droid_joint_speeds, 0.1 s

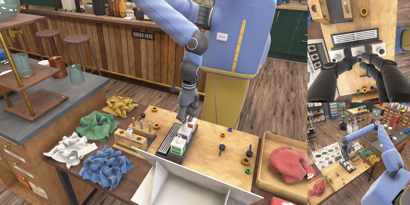R joints 116 22 -120 105 -67 22 1, 725 -61 185, -7 -2 -100, -98 19 7, 8, tips 0 -15 177, 15 17 178, -15 13 179. Torso joints 644. Base. Camera 1486 165 803, -74 -38 -56, -45 89 -1

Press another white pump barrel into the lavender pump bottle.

[0.00, 0.00, 0.00, 0.00, 0.00, 0.00, 0.00, 1.00, 0.000, 0.000, 0.000, 0.000, 0.000, 0.000, 0.000, 0.000, 0.000, 0.000, 0.000, 0.000, 0.00]
